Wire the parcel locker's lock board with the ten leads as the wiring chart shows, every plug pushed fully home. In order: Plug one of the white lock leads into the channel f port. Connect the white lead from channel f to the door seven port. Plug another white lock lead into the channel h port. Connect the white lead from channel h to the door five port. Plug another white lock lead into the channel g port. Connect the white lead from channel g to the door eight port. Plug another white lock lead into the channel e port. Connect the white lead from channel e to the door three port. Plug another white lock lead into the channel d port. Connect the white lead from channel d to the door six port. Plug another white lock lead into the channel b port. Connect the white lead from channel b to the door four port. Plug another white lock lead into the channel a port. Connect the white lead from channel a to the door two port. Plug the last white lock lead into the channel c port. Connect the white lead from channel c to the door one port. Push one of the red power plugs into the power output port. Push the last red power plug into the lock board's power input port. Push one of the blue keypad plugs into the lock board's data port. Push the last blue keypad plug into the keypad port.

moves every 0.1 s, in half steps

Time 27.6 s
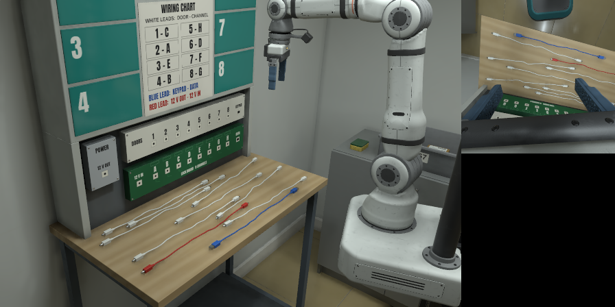C524 R538585582500600499465499406110e607525521

hold
B502500494
B508500480
R499500502 B516499460
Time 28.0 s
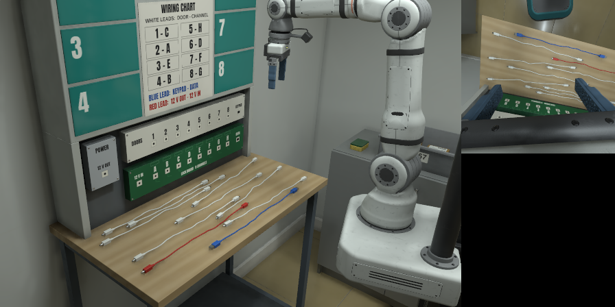C524 R538585584500600500463500407110e606525522

B523499439
R499502504 B527499424
R502500501 B528499417
B525498417
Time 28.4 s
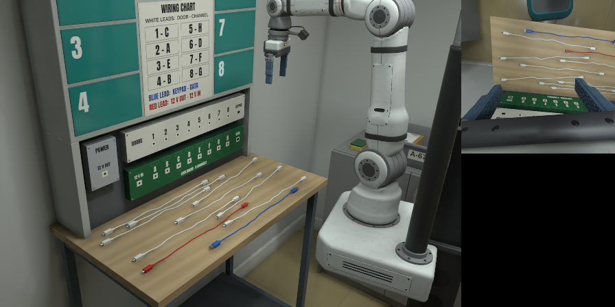C524 R539585601500600500451500413110e599525529

B520497426
B511497445
R501498496
hold
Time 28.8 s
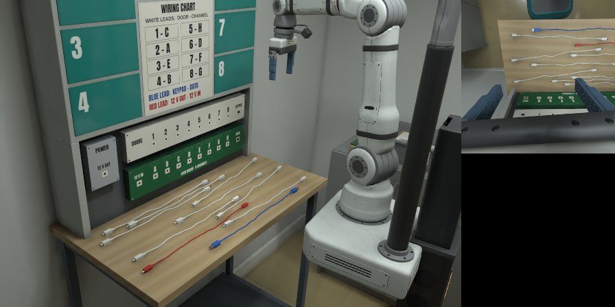C524 R544585610500600499442499419110e595525533

R499500497
hold
R498500499
hold
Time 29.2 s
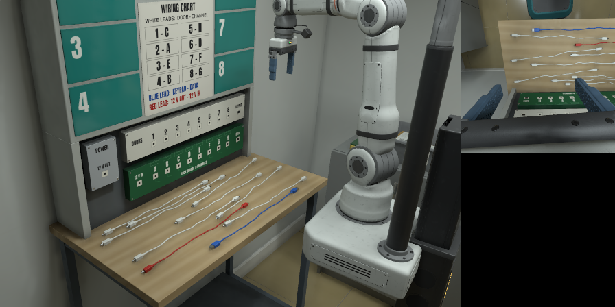C524 R544585610500600499442499419110e595525533

hold
hold
hold
R487504500503506503500 B500500500
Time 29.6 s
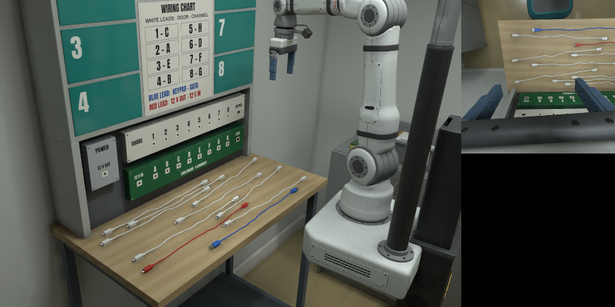C524 R544585610500600500441499419110e595525533

R474506502506514508496
R459510503509522511500
R452512505513528513485
R449514506516532514500
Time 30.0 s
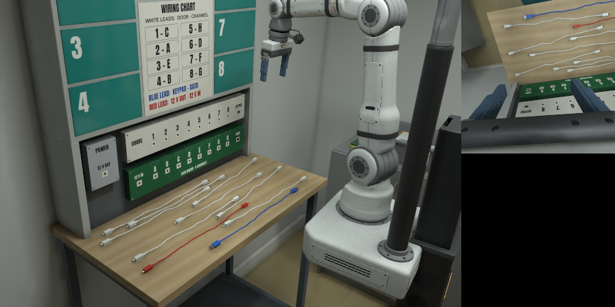C524 R536588611493599507429500430094e595525533

R447514505516534516484
R446514505516532514500
R446514505519532513484
R446514505520532511500
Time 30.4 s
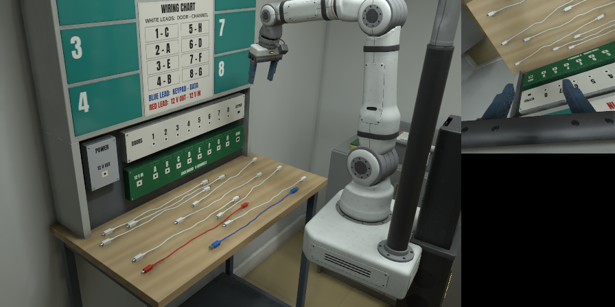C524 R527590612488597520416500446073e595525531

R448514503520534511484
R447514505520532511500
R447516505520532509484
R447514505521532507500
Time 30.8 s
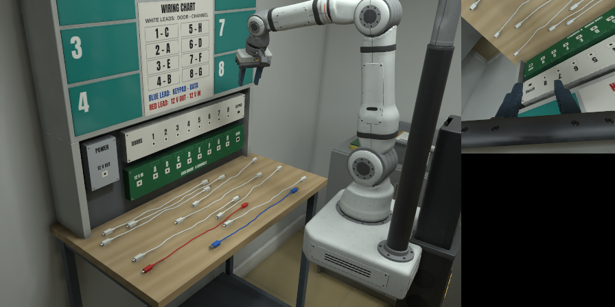C524 R515594613488592538405500469044e592525532

R447514507521534507485
R448514510521534505500
R449516514521532505500
R448516516520532503500
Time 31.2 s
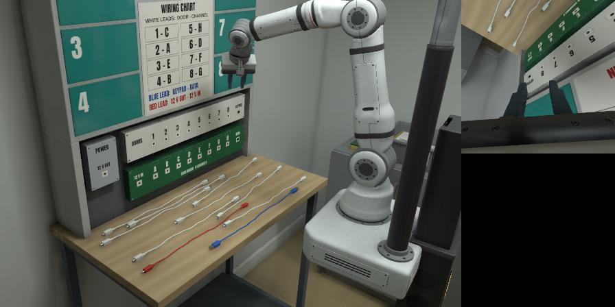C524 R504597615496585553400500492033e584527535

R450516517521532501500
R453516520521532501500
R459516522521530501500
R468512521517524499500
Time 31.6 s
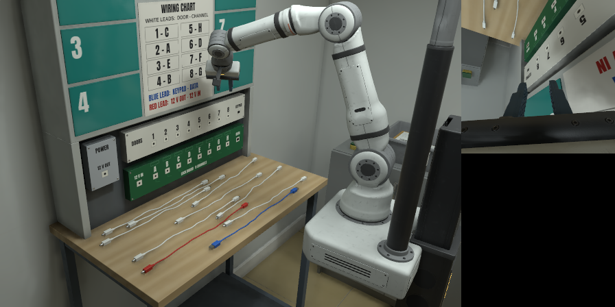C524 R495600619509577564401500514033e571531540

R475508517511516498500
R486504510507508498500
hold
hold
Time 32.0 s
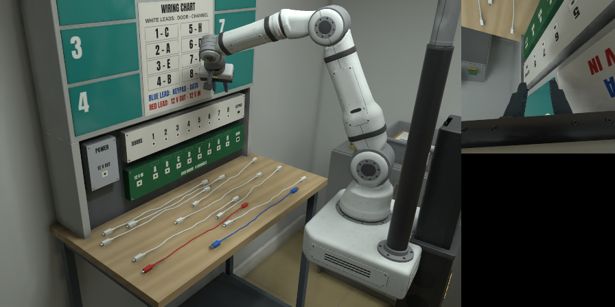C524 R493601621513574566402500519033e565533542

hold
hold
R502502501
R502506501e502508501
R500516500e500518500
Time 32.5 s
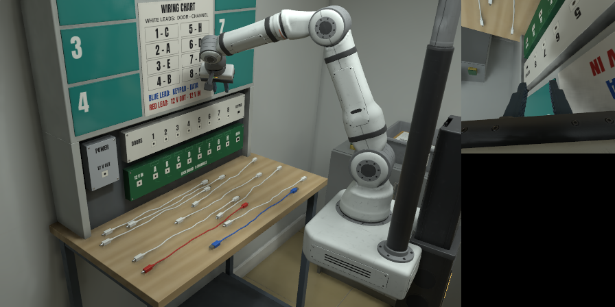C524 R493601621513574566402500519033e565534542

R500526500e500528500
R500534500e500534500
R500542500e500540500
R500550500e497544501
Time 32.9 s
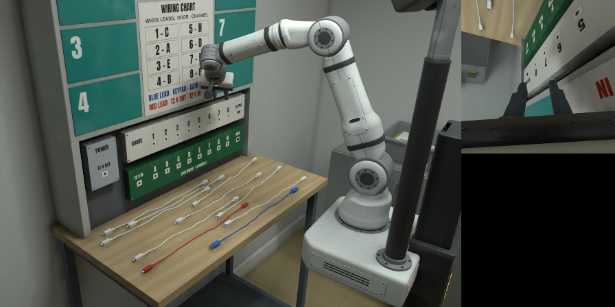C524 R493609621513574566402500519033e565540542

R500554500e497546501
R501552498e500546500
R501546498e500546500
R500542500e500544500
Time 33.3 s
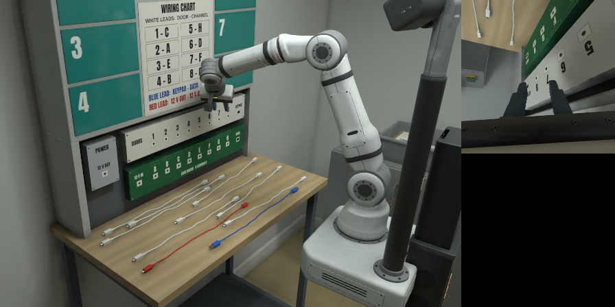C524 R493620621513574566402500519033e565550542

R500542500e500544500
R500544500e500544500
R500544500e500544500
R500540500e500544500
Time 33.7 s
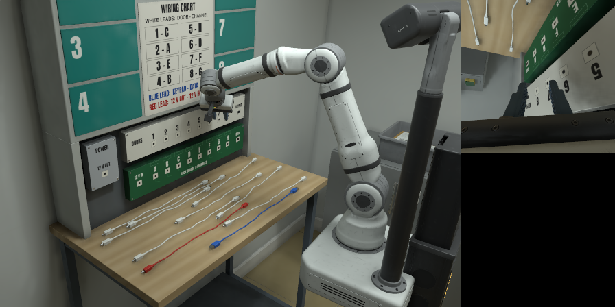C524 R493628621513574566402500519033e565559542

R500542500e500544500
R500542500e500544500
R500542500e500544500
R500544500e500544500
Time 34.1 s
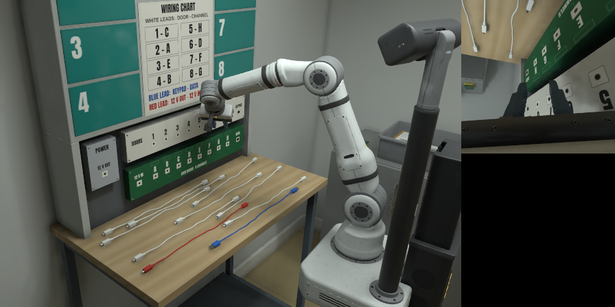C524 R493637621513574566402500519033e565567542

R500544500e500544500
R500546500e500544500
R500544500e500544500
R502542501e502544501
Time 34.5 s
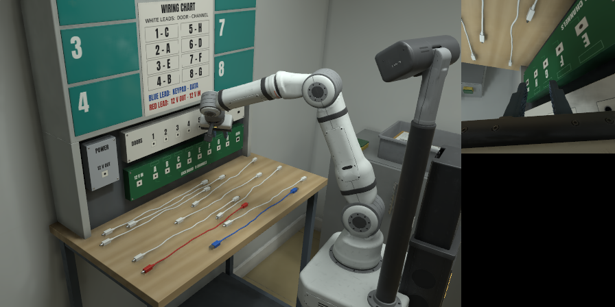C524 R493646621513574566402500519033e565576542

R500542500e502544501
R500542500e500544500
R501544498e500544500
R501546498e500544500
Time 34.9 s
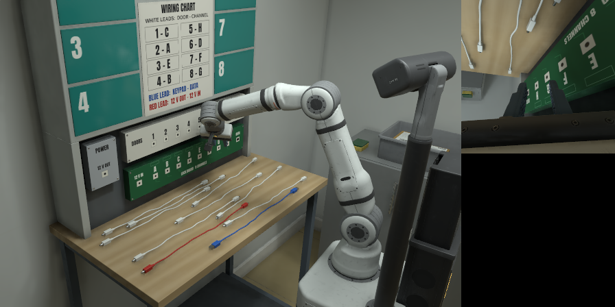C524 R493654621513574566402500519033e565585542

R500544500e500544500
R500542500e500544500
R500542500e500544500
R500542500e500544500
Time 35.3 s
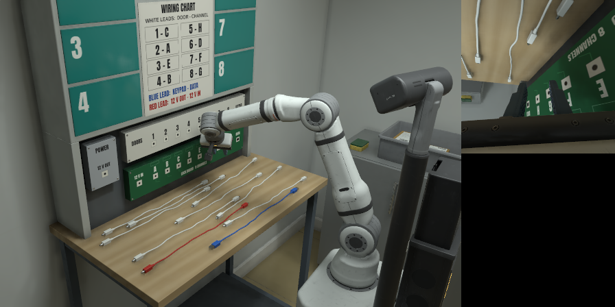C524 R493664621513574566402500519033e565594542

R500542500e500544500
R502540501e502544501
R502532501e503544499
R500524500e503534499
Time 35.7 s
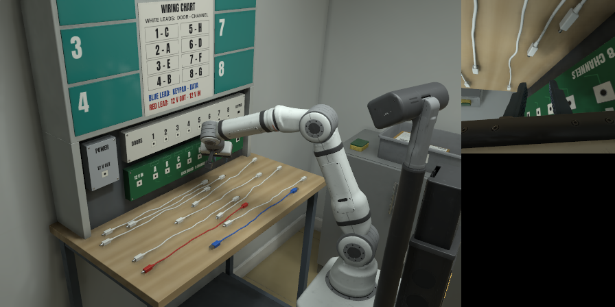C524 R493671621513574566402500519033e565603542

R500514500e500518500
hold
hold
R504524501
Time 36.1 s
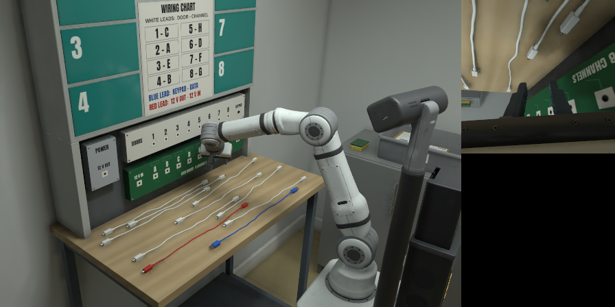C524 R493672621513574566402500519033e565605542

R509548503498500499500
R511558504
R509550503
R506528502
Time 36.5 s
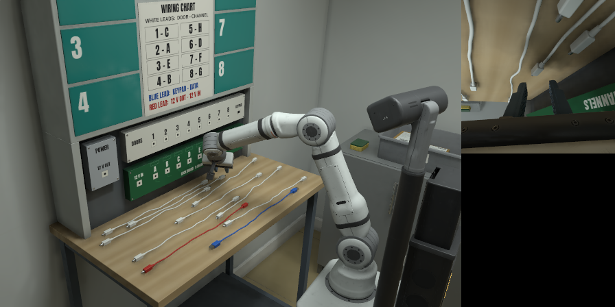C524 R495683621513574566402500519033e564606543

R502512501
hold
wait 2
R499514502
R499526504
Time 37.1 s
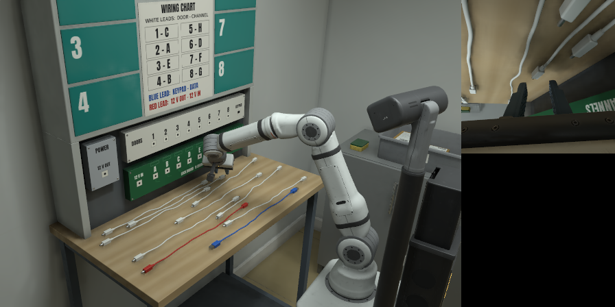C524 R495684622513574566402500519033e563606544

R501532504
R501524503
hold
R500504500
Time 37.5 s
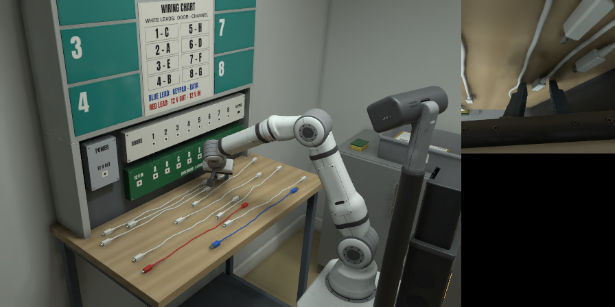C524 R495689622513574566402500519033e562607545

hold
R500502500499500502467
hold
hold
hold
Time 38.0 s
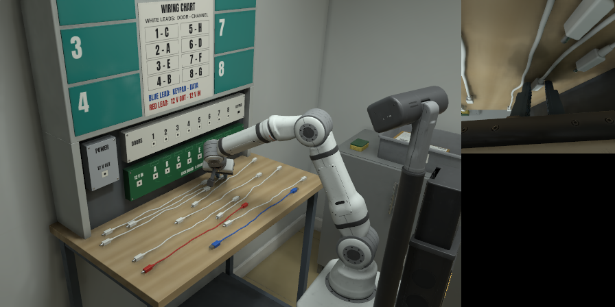C524 R495689622513574566402500519015e562607545

hold
hold
hold
hold
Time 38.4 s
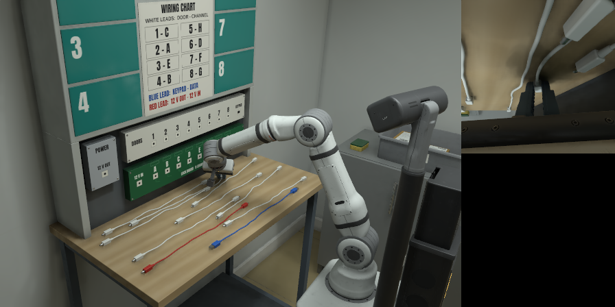C524 R495689622513575566402500519011e562607545

R501476503
R502452507500498500500
R511426525500492500500
R519420542500484500500
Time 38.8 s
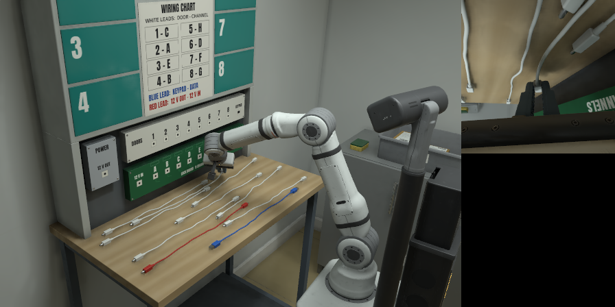C524 R495681624511575566401500517011e565606544

R536420548500474500500
R548432533501466498500
R552448497503462499500
R548466459500462500500
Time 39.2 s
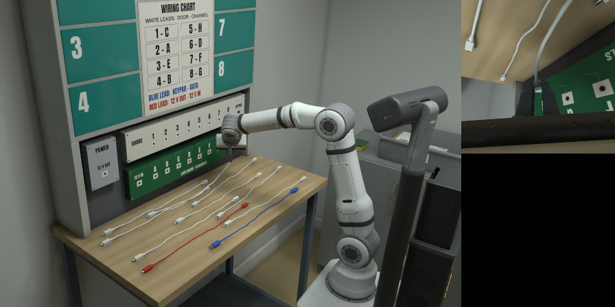C524 R504668630497574567400500495011e579600540

R540482421500464500500
R532492401500464500500
R523498388500464500500
R519502388498464499500
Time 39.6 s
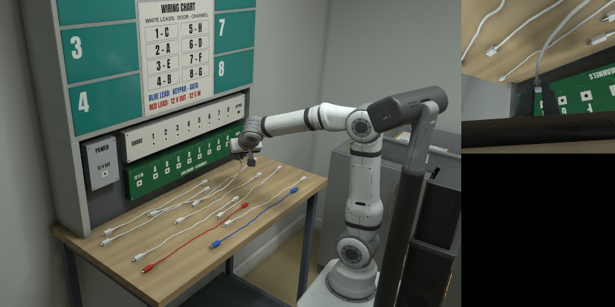C524 R511665612480574564405500470011e597597526

R508504401498462499500
R497504421498462499500
R483502456498460499500
R470500494498460499500
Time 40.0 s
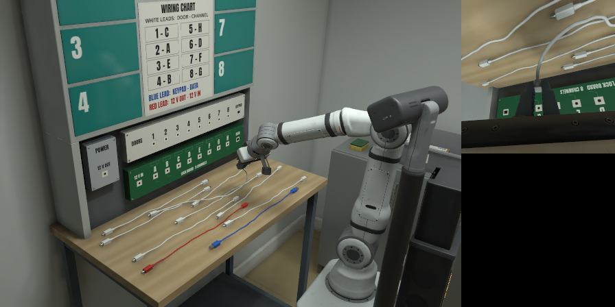C524 R511666596464574557416500446011e609597519

R455496540498462499500
R445492570500466500500
R441492586500472500500
R444494583502478501500
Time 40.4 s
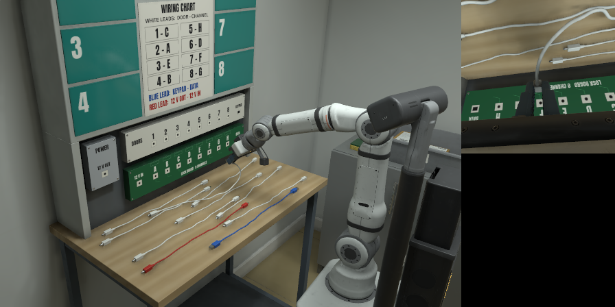C524 R501665607452575545431500428011e599596526

R451496564
R461498542502494501500
R478498520
R493500508500500500500
